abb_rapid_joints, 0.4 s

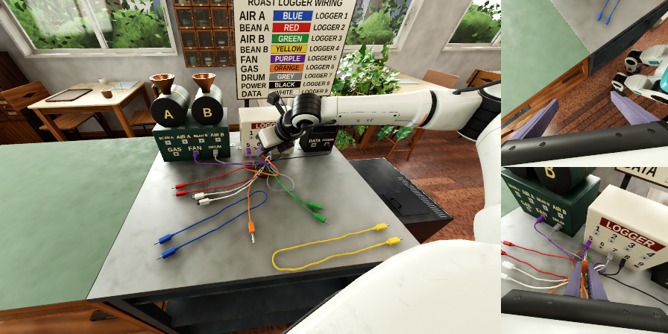R joints 111 67 -115 113 -115 56 55, 569 -323 944, 62 1 -79, 2 -100 0, 14. L joints 94 97 -68 121 -70 98 -22, 327 393 1021, 16 -20 -97, -77 -64 0, 128. Torso joints 323. Base. Head -29 40. Camera 144 -41 1301, 67 -37 -64, -49 -87 0
T_ROB_R: MoveAbsJ [111.1,66.9,-115.2,113.3,-115.4,55.8,55.0], vmax, fine, tool0;
T_ROB_R: g_MoveTo 13.9;
T_ROB_L: MoveAbsJ [94.0,97.1,-68.1,121.3,-70.2,98.3,-21.9], vmax, fine, tool0;
T_ROB_L: g_MoveTo 128.0;
Set_torso [322.9];
Set_base [0.0,0.0,0.0];
Set_head [-29.0,40.1];

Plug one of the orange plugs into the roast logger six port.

T_ROB_R: MoveAbsJ [106.2,58.7,-114.6,108.3,-123.2,63.5,76.4], vmax, fine, tool0;
T_ROB_R: g_MoveTo 0.0;
